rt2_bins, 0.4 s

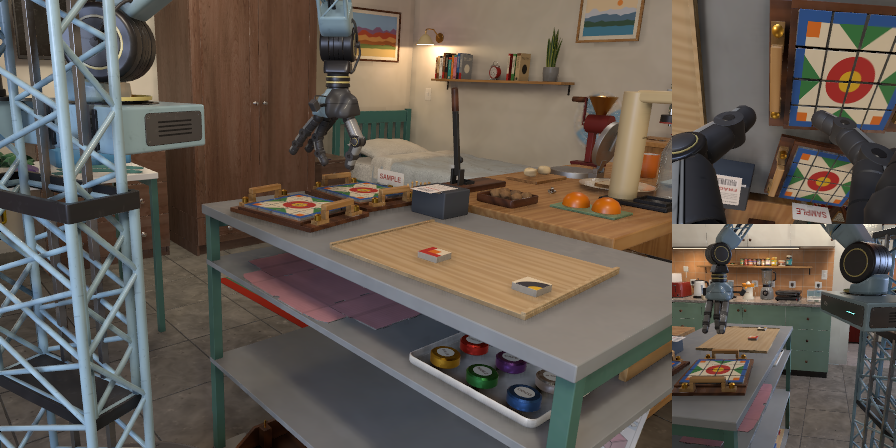R 566 -193 168, 1 0 -100, 18 98 0, 60, tips 0 -42 176, 30 124 157, 0 40 178, -30 125 157. Camera -655 -899 373, 84 48 -26, 50 -86 3

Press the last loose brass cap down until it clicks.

0 100 65 136 128 128 128 154 128 128 128 128 128 128 128 128 128 128 128 128
